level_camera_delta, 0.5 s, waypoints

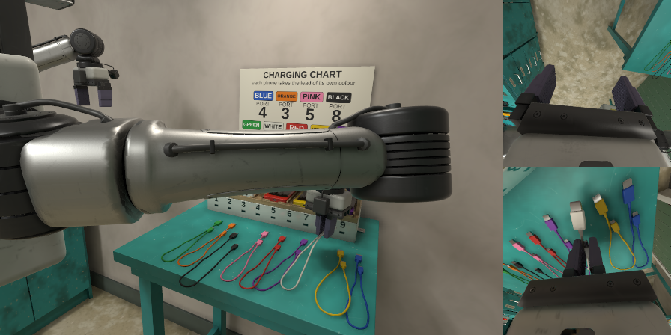R 191 309 618, 0 100 0, 76 0 -65, 11. L -500 25 893, 0 100 0, 90 0 -43, 94. Base. Camera 383, 1 24 97, 100 -3 0

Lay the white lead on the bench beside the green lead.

R439404486500496500499 L500500500 B500500500
